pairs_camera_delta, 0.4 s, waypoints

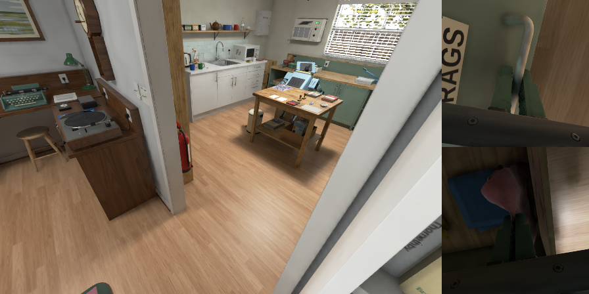R 1653 -892 3711, -3 82 57, 67 44 -60, 3. L 1404 -817 3763, 70 46 54, -54 84 0, 10. Base. Camera 1604, 3 -82 -57

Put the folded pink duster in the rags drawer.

R: position x=-12 y=+12 z=+23 rotation rx=+0.7 ry=-0.2 rz=+0.3 grip=-3 | L: position x=-3 y=+1 z=-7 rotation rx=-0.5 ry=+0.1 rz=+0.0 grip=-10
